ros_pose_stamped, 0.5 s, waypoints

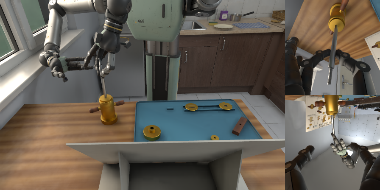R 480 -253 170, 34 94 0, -94 34 0, 80, tips 0 -50 145, 23 102 129, 0 48 147, -23 102 129. L 546 -59 224, 31 -27 -91, 50 86 -8, 4, tips 0 13 144, 23 -78 145, 0 -9 146, -23 -78 145. Base. Camera 1038 292 505, -78 -31 -55, -35 94 -3
right_pose: {position: {x: 0.4797, y: -0.2532, z: 0.1700}, orientation: {x: -0.409, y: 0.577, z: 0.406, w: 0.579}}
right_gripper: {position: 0.0800}
right_thumb: {thumb_x: 0.0000, thumb_y: -0.0500, thumb_z: 0.1446}
right_index: {index_x: 0.0230, index_y: 0.1024, index_z: 0.1291}
right_middle: {middle_x: 0.0000, middle_y: 0.0477, middle_z: 0.1466}
right_ring: {ring_x: -0.0230, ring_y: 0.1024, ring_z: 0.1291}
left_pose: {position: {x: 0.5460, y: -0.0589, z: 0.2235}, orientation: {x: 0.249, y: 0.946, z: -0.092, w: 0.185}}
left_gripper: {position: 0.0043}
left_thumb: {thumb_x: 0.0000, thumb_y: 0.0132, thumb_z: 0.1440}
left_index: {index_x: 0.0230, index_y: -0.0779, index_z: 0.1454}
left_middle: {middle_x: 0.0000, middle_y: -0.0088, middle_z: 0.1464}
left_ring: {ring_x: -0.0230, ring_y: -0.0775, ring_z: 0.1455}
base: {forward: 0.0000, left: 0.0000, turn_left: 0.000}

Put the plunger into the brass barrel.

right_pose: {position: {x: 0.4796, y: -0.2530, z: 0.1700}, orientation: {x: -0.409, y: 0.577, z: 0.406, w: 0.579}}
right_gripper: {position: 0.0798}
right_thumb: {thumb_x: 0.0000, thumb_y: -0.0499, thumb_z: 0.1446}
right_index: {index_x: 0.0230, index_y: 0.1025, index_z: 0.1290}
right_middle: {middle_x: 0.0000, middle_y: 0.0483, middle_z: 0.1465}
right_ring: {ring_x: -0.0230, ring_y: 0.1025, ring_z: 0.1290}
left_pose: {position: {x: 0.5458, y: -0.0585, z: 0.1803}, orientation: {x: 0.249, y: 0.946, z: -0.092, w: 0.185}}
left_gripper: {position: 0.0000}
left_thumb: {thumb_x: 0.0000, thumb_y: -0.0055, thumb_z: 0.1346}
left_index: {index_x: 0.0230, index_y: -0.0778, index_z: 0.1455}
left_middle: {middle_x: 0.0000, middle_y: 0.0205, middle_z: 0.1290}
left_ring: {ring_x: -0.0230, ring_y: -0.0782, ring_z: 0.1450}
base: {forward: 0.0000, left: -0.0001, turn_left: 0.000}
